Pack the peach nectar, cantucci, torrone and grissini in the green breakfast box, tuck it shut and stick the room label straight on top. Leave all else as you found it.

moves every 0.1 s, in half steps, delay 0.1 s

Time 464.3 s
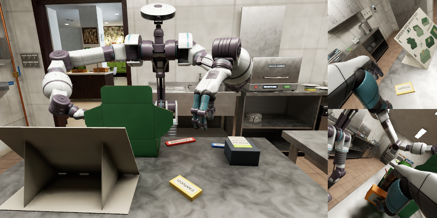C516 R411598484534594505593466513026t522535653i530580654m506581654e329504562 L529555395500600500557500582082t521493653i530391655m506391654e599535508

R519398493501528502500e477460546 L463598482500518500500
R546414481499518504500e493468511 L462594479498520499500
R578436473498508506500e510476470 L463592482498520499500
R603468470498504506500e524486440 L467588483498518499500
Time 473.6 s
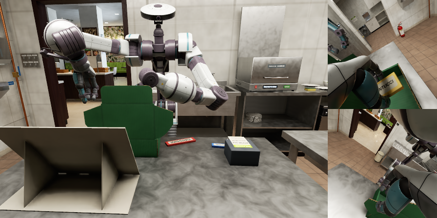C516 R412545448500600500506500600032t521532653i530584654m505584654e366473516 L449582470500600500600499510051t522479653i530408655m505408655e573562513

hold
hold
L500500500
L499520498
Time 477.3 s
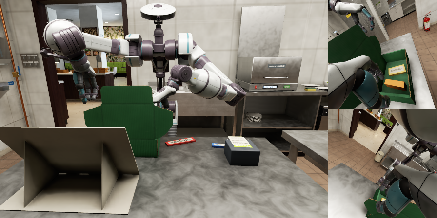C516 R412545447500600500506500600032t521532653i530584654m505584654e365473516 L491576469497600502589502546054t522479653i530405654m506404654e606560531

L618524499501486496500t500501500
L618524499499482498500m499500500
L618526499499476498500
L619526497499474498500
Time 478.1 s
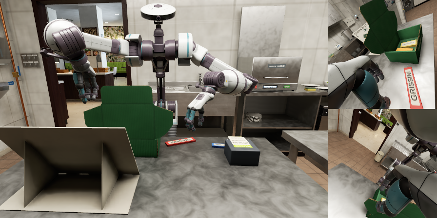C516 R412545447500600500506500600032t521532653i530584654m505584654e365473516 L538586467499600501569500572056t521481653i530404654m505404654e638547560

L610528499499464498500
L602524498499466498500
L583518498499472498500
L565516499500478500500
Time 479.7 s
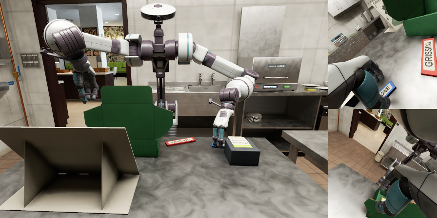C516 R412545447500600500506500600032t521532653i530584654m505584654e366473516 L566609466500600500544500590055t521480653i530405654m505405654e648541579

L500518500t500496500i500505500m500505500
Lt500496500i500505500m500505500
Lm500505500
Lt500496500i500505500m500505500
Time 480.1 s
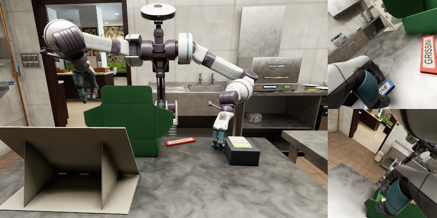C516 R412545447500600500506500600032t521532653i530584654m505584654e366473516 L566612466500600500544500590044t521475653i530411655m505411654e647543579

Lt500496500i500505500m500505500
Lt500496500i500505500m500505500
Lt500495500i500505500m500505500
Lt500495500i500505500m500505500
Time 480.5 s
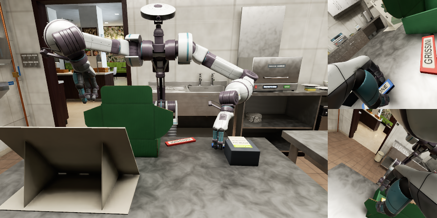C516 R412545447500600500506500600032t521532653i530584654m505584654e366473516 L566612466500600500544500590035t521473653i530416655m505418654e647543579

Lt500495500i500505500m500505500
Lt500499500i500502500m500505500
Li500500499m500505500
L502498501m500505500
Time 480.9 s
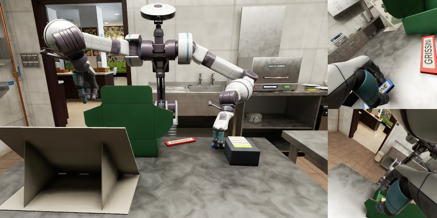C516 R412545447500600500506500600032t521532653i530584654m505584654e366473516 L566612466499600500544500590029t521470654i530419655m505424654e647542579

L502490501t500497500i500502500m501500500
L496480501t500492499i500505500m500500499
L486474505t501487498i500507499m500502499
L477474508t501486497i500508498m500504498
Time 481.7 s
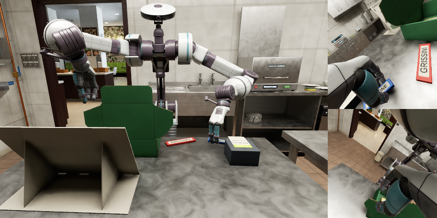C516 R412545447500600500506500600032t521532653i530584654m505584654e366473516 L561605468500600500544500590025t521468653i530420655m506424655e647542579

hold
hold
L472490503
L440480507500502500500
L408470510500506500500
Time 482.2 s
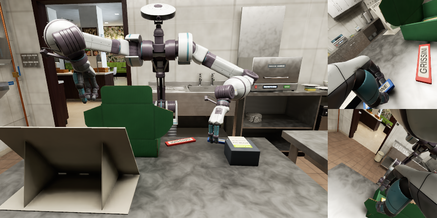C516 R412545447500600500506500600032t521532653i530584654m505584654e366473516 L559604469500600500543500590025t521469653i530421655m506425655e647543578

L396464509499510498500
L386460509499520498500
L386456507499528498500
L387456505499534498500
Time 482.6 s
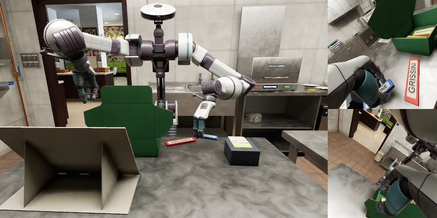C516 R412545447500600500506500600032t521532653i530584654m505584654e366473516 L540597471501600499550500587025t521469653i530421655m506425655e638553570

L387454505499536498500
L386456507499536498500
L387456511500536500500
L388456515500534500500
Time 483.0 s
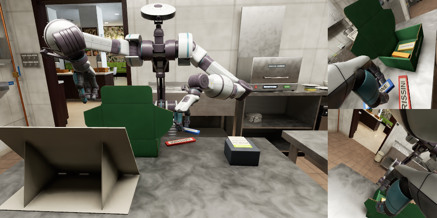C516 R412545447500600500506500600032t521532653i530584654m505584654e366473516 L517588472502600497569500572025t521469653i530421655m506425655e627559554

L390456518501532502500
L388464517503530503500
L387474513506530502500
L382486506504532501500
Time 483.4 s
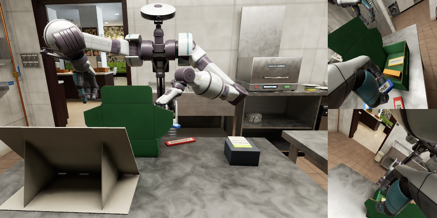C516 R412545447500600500506500600032t521532653i530584654m505584654e366473516 L495580476501600497584500555025t521469653i530421655m506425655e612562539

L381496495504532501500
L379506486501534502500t503486497
L382510483501534502500
L391514481501532502500
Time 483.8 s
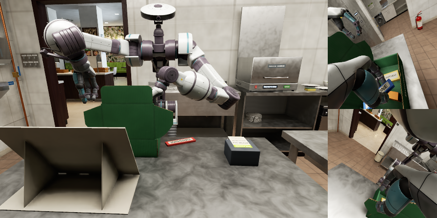C516 R412545447500600500506500600032t521532653i530584654m505584654e366473516 L471579476501600500594499534025t521469653i530421655m506425655e592564525

L401514482501528502500
L418514482499524502500
L437510487499518502500
L465506491498510499500
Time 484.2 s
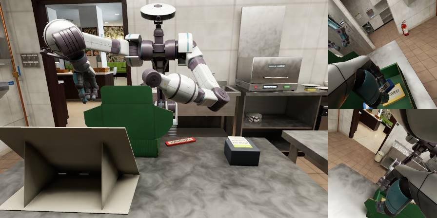C516 R412545447500600500506500600032t521532653i530584654m505584654e366473516 L451582472500600501599500514025t522469654i530421655m506425655e574564516

L488502497
hold
hold
L502500501499500502500
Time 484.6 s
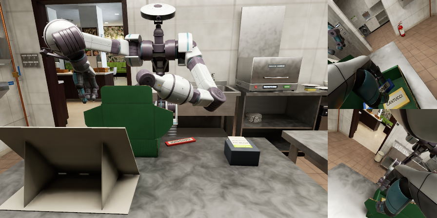C516 R412545447500600500506500600032t521532653i530584654m505584654e366473516 L446582471501600500600499510025t522469654i530421655m506425655e570563514

L500506500
L501532498
L502560499
L504578499
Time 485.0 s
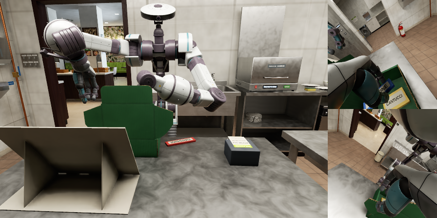C516 R412545447500600500506500600032t521532653i530584654m505584654e366473516 L446584471500600500600500510025t522469654i530421655m506425655e570564515

L504576499
L502566499
L502550501
L500536500
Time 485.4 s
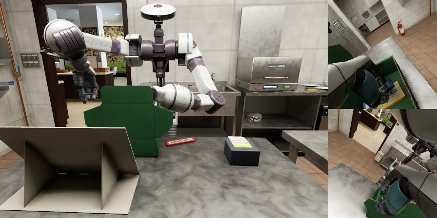C516 R412545447500600500506500600032t521532653i530584654m505584654e366473516 L447599471500600500600500510025t522469654i530421655m506425655e571569520

L500528500t502490498i500507498m500504499
L502516501t501496499i500502499m500501499
Lt500501500i500499500m500499500
L506500502
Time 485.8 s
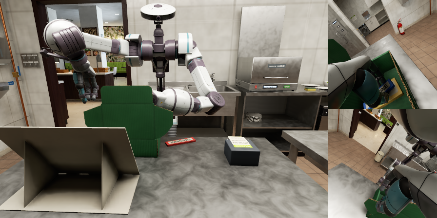C516 R412545447500600500506500600032t521532653i530584654m505584654e366473516 L447605471500600500600500510026t522469654i530421655m506425655e571571522

Li500499500m500499500
L504500501t500501500i500499500m500499500
L502500501t500503500i500497500m500497500
Lt500506500i500492500m500492500
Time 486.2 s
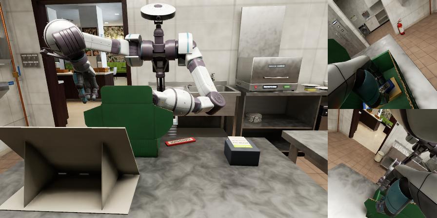C516 R412545447500600500506500600032t521532653i530584654m505584654e366473516 L448605471500600500600500510029t522471654i530419655m506423655e572571522

L502500501t500507500i500491500m500487500
Lt500503500i500494500m500490500
Lt500500499
Lt500497500
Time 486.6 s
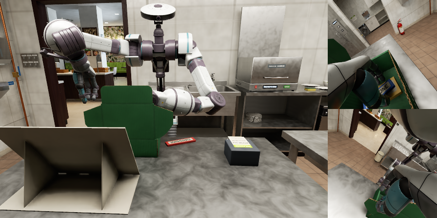C516 R412545447500600500506500600032t521532653i530584654m505584654e366473516 L448605471500600500600500510046t522477654i530410655m506412655e572571522

L500486500
L500458500i500500499
L499426498t500502500i500497500m500497500
L499402498t500506500i500494500m500493500
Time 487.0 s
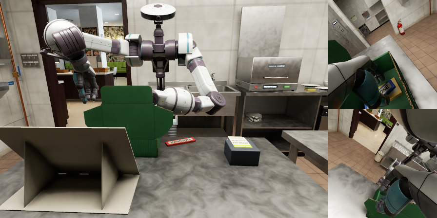C516 R412545447500600500506500600032t521532653i530584654m505584654e365473516 L448602471500600500600500510044t522474654i530410655m506410655e573571521

L504398501502492501500t500509500i500491500m500490500
L514412502502480499500t500509500i500492500m500492500
L524432504502470499500
L526444503501464498500
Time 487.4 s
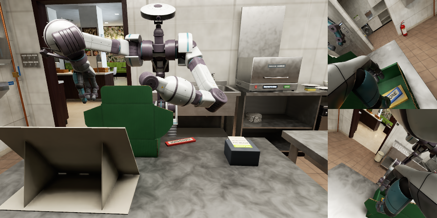C516 R412545447500600500506500600032t521532653i530584654m505584654e366473516 L449583471500600500599500516061t522482654i530401655m506401655e573565516

L528454503501460498500
L528460503501460498500
L530466504502460499500
L532470503501462498500e518496503
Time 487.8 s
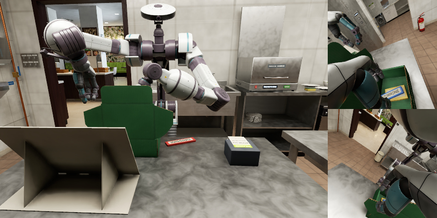C516 R412545447500600500506500600032t521532653i530584654m505584654e366473516 L455573472501600501591499541065t521485654i530399655m506399655e576564517

L537476502501462498500e519496505
L541480501501462498500
L546488500500460500500
L552496500500460500500
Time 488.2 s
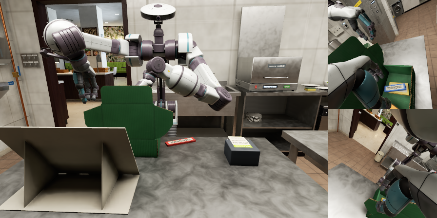C516 R412545447500600500506500600032t521532653i530584654m505584654e366473516 L462568472501600502577498564066t521485654i530399655m506399655e580564518

L559506497501462498500
L564512494501462498500
L568522495501462498500
L571528498499460498500
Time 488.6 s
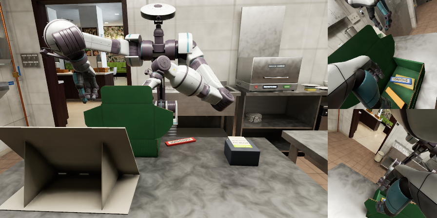C516 R412545447500600500506501600032t521532653i530584654m505584654e366473516 L474568471500600503556498583066t521485654i530399655m506399655e586566523

L572532503499460498500
L569534506498462499500
L568536510499462498500
L567536514499462498500
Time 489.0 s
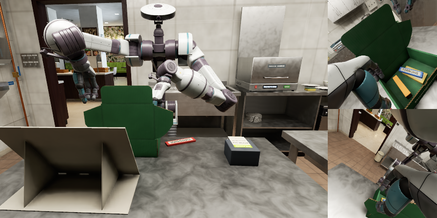C516 R412545447500600500506500600032t521532653i530584654m505584654e366473516 L488574471499600502532498595066t521485654i530399655m506399655e594570532

L566536516499460498500e532514544
L566538518499460498500e532514544
L563538519499460498500
L563540521499462498500
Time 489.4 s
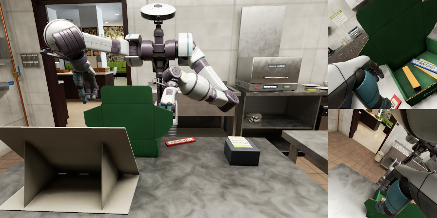C516 R412545447500600500506500600032t521532653i530584654m505584654e365473516 L501581474499600501505499600066t521485654i530399655m506399655e601573541

L559538520499464498500
L555536519499466498500
L547530519501470498500
L537526516501474498500
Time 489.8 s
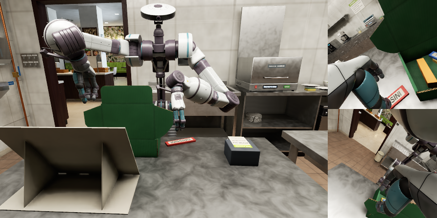C516 R412545447500600499506501600032t521532653i530584654m505584654e365473516 L513589478499600500479500598066t521485654i530399655m506399655e605576551

L526518511501482498500
L513510506
hold
hold
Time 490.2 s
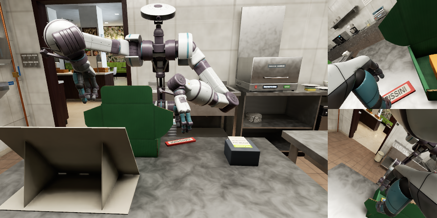C516 R412545447500600500506500600032t521532653i530584654m505584654e365473516 L519593480499600500466500594066t521485654i530399655m506399655e607578556

hold
L499526502e508498508
L499552504500502500500
L500568506500504500500
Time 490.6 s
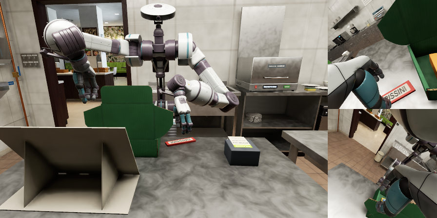C516 R412545447500600500506500600032t521532653i530584654m505584654e366473516 L519596480500600500466500594066t521485654i530399655m506399655e607578556

L500562506
L501550504
L499542502t500495500i499502500m500502500
L500534500t500492500i499505500m500506500
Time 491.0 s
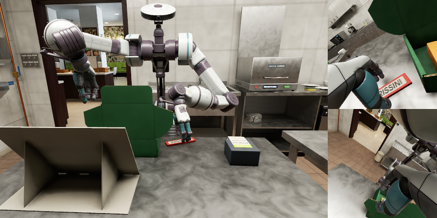C516 R412545447500600500506500600032t521532653i530584654m505584654e366473516 L519607481500600500468500595065t521485654i530399655m506399655e609580562

L500528500
L499518502t500495500i500505500m500506500
Lt500496500i500506500m500506500e504496499
Li500506500m500506500
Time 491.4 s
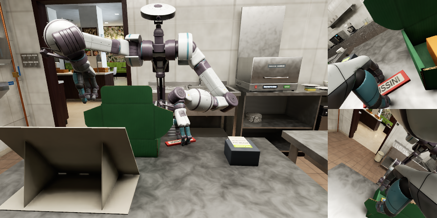C516 R412545447500600500506500600032t521532653i530584654m505584654e366473516 L519612481500600500468500595052t521478654i529405655m506406655e609581564

Lt500496500i500507500m500506500
Lt500495500i500507500m500506500
Lt500495500i500507500m500506500
Lt500494499i500507499m500506499
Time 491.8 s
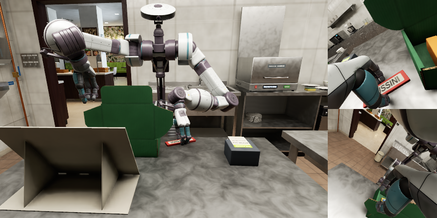C516 R412545447500600500506500600032t521532653i530584654m505584654e366473516 L519612481499600500468500595040t521474654i529413655m506414655e609580563

Lt500499499i500507499m500501499
Lt500496499i500503499m500501499
Lt500491499i500504499m500502499
L500502500t501486498i500506498m500504499
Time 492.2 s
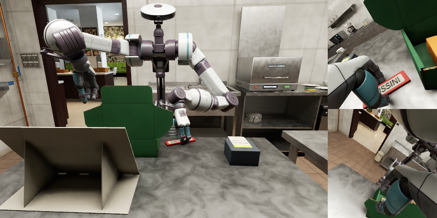C516 R412545447500600500506500600032t521532653i530584654m505584654e366473516 L519612481499600500468500595037t521474653i529417655m506416654e609580563

L500488500t501485497i500508498
L501460498m500505499
L500428492500506500500
L501408480500512500500
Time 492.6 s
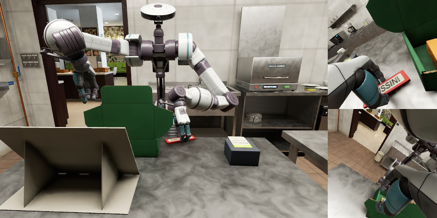C516 R412545447500600500506500600032t521532653i530584654m505584654e366473516 L519607481499600500468500595035t521472653i530417654m506416655e609580563

L506402464502522501500e515460444
L507406450504530501500e522450440
L502418445506536502500e521448444
L491430450506540502500
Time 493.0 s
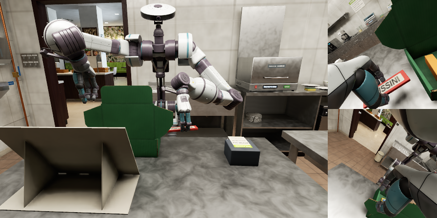C516 R412545447500600500506500600032t521532653i530584654m505584654e365473516 L520588474500600501484499599035t521472653i530417654m506417655e612573553

L474444464504540499500
L459456476502538499500
L441470488503538497500
L428480497503538497500
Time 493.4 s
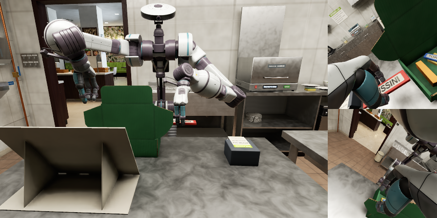C516 R412545447500600500506500600032t521532653i530584654m505584654e366473516 L514578467501600504511496599035t521472653i530417654m506417655e611566543

L414492506503538495500
L403498507502536494500
L393504506500534492500e428502443
L388510501498528491500e420502443
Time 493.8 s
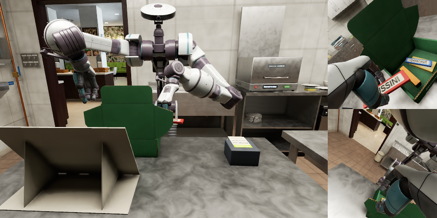C516 R412545447500600500506500600032t521532653i530584654m505584654e366473516 L497576469507600505536493593035t521472653i530417654m506417655e602565533

L385514496498522493500e411506447
L384518492498516493500e403508453
L391518489497510495500e406506458
L400516486495506495500
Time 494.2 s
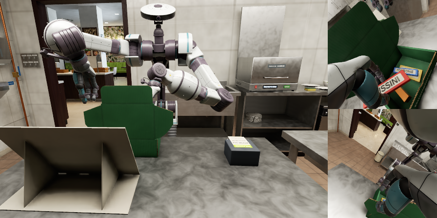C516 R412545447500600500506500600032t521532653i530584654m505584654e366473516 L474579468514599502549491587035t521472653i530417654m506417655e584566522

L416518488497504495500
L433514488497504497500
L455508492
L480504497498500499500
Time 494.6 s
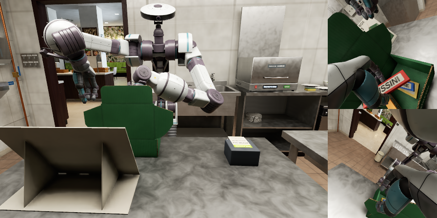C516 R412545447500600500506500600032t521532653i530584654m505584654e365473516 L458582465517598500551491585035t521472653i530417654m506417655e567566516

hold
hold
L502502501499500502500
hold
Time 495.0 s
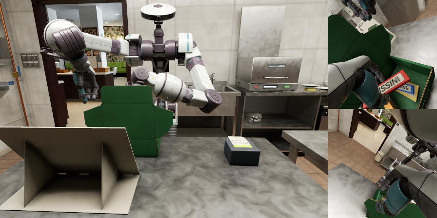C516 R412545447500600500506500600032t521532653i530584654m505584654e365473516 L457582465518598499551492586035t521472653i530417654m506417655e565566515

hold
L501534498
L502568499
L504584501
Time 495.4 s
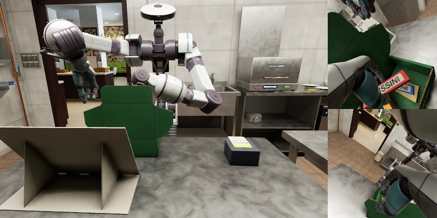C516 R412545447500600499506501600032t521532653i530584654m505584654e365473516 L457586465517599499551492586035t521472653i530417654m506417655e565567516

L502568501
L500548500e508510515
L499536502t501491499i500506499m500504499
L502518501t500497500i500502500m500501500
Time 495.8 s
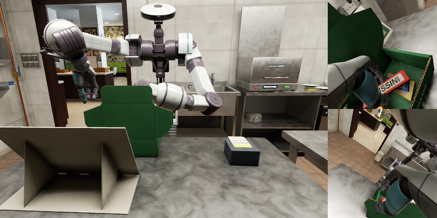C516 R412545447500600500506500600032t521532653i530584654m505584654e365473516 L457599465517598499551492586035t521472653i530417654m506417655e567572521

L501506502t500501500i500499500m500499500
L503500503
L503498505i500499500m500499500
Lt500501500i500499500m500499500
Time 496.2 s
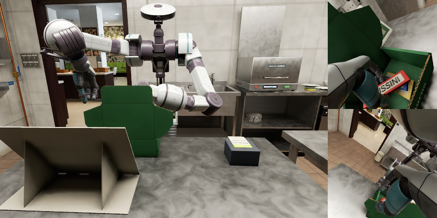C516 R412545447500600500506500600032t521532653i530584654m505584654e366473516 L457600465517599499551492586038t521474653i530415655m506415655e568572522

L501500502t500503500i500497500m500497500
Lt500507500i500492500m500491500
Lt500505500i500492500
Lt500502500
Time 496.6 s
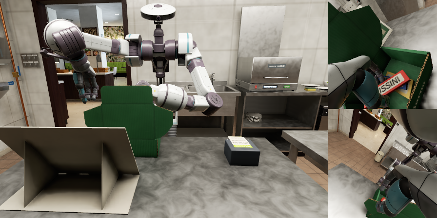C516 R412545447500600500506500600032t521532653i530584654m505584654e366473516 L458600466517599499551492586048t521478653i530410655m506409655e569573522

Lt500499500
hold
L500484500
L500456500
L499426502500504500500t500496500i500504500m500504500
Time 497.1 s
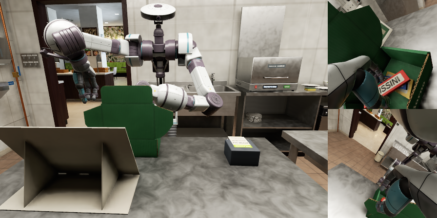C516 R412545447500600500506500600032t521532653i530584654m505584654e366473516 L458600466517599499551492586052t521478653i530406655m506406655e569572522

L500410506500510500500t500494500i500506500m500506500
L501414513500518500500m500506500
L505434518499530498500t500495500i500506500m500506500e519466474
L506454522501538498500t500496500e532468482
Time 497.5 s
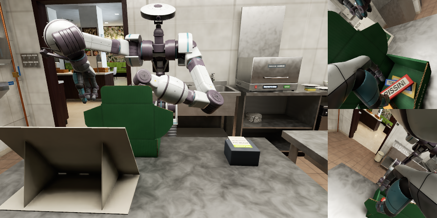C516 R412545447500600500506500600032t521532653i530584654m505584654e366473516 L458584467517599497557493582042t521473653i530411655m506411655e568567517

L508462525501540498500t500496500
L508464525500540500500t500497499i500503499m500502499
L508466525500542500500t500499500i500501500
L510466525500542500500t500499500
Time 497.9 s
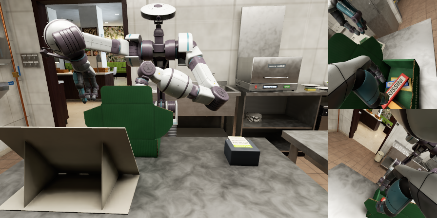C516 R412545447500600500506500600032t521532653i530584654m505584654e366473516 L459575472517598492576493564033t522469653i530416655m506415655e574562514

L510466523500542500500
L511470520502540501500
L512470518502540501500
L514470516502540501500
